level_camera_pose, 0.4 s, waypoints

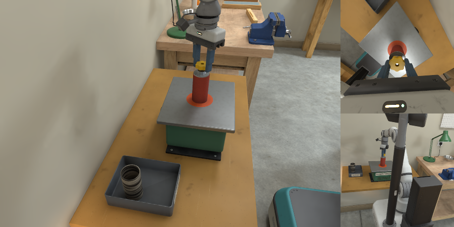R 97 353 688, 0 100 0, -68 0 74, 39. Camera 632, -1 62 78, 100 1 0
R524588422500600500432500574039

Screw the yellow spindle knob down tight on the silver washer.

R524588422500600500495500600030
